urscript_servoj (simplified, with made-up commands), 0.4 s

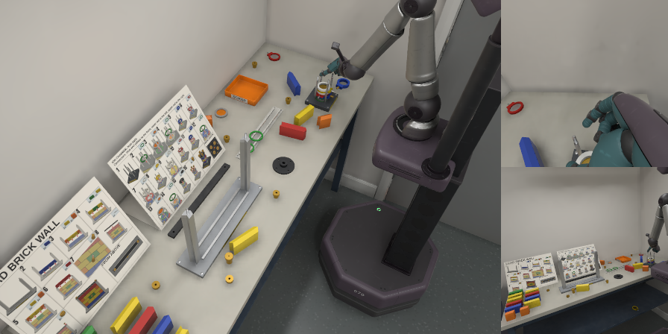R joints 8 20 -2 136 61 -38 32, 465 -172 158, 69 -6 -72, -9 -100 -1, 32, tips 15 14 124, 15 80 125, 7 43 74, -10 40 66, -21 40 59. Torso joints 689. Base. Camera -4 1250 1258, 33 -56 -76, -86 -51 0
servoj([0.1465, 0.3408, -0.0322, 2.3652, 1.0592, -0.6672, 0.5620])
rq_move(170)
set_thumb([0.015, 0.014, 0.124])
set_index([0.015, 0.080, 0.125])
set_middle([0.007, 0.043, 0.074])
set_ring([-0.010, 0.040, 0.066])
set_little([-0.021, 0.040, 0.059])
set_torso([0.689])
set_base([0.000, 0.000, 0.0000])

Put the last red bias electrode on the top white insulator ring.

servoj([0.1530, 0.5333, -0.0786, 2.0088, 1.3151, -0.6044, 0.3114])
rq_move(168)
set_index([0.015, 0.079, 0.125])
set_little([-0.022, 0.040, 0.059])
